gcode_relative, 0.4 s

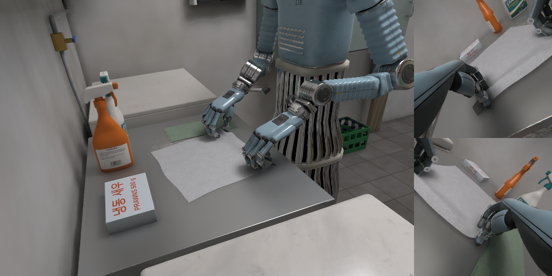R 395 43 16, 1 1 -100, 96 27 1, 28, tips 17 67 126, 25 112 127, 6 111 127, -11 112 122, -28 114 106. L 356 269 16, 1 0 -100, -100 -6 -1, 29, tips 16 -66 126, 25 -112 127, 6 -112 127, -11 -112 122, -27 -114 106. Camera 708 889 479, -25 -84 -47, -94 33 -8

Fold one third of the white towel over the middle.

T1 G91 G1 X5.7 Y1.4 Z-0.3 A0.0 B0.0 C0.0 S13.3
T1 M100 (thumb) 0.1 5.6 -1.2
T1 M100 (index) 0.0 -6.0 -0.2
T1 M100 (middle) 0.0 -6.2 0.0
T1 M100 (ring) 0.0 -6.4 0.1
T1 M100 (little) -0.1 -6.5 0.0
T2 G91 G1 X5.0 Y0.0 Z0.3 A0.0 B0.0 C0.0 S13.9
T2 M100 (thumb) 0.2 -6.6 -0.3
T2 M100 (index) 0.0 6.3 -0.1
T2 M100 (middle) 0.0 6.3 0.0
T2 M100 (ring) 0.0 6.4 0.1
T2 M100 (little) 0.0 6.5 -0.1
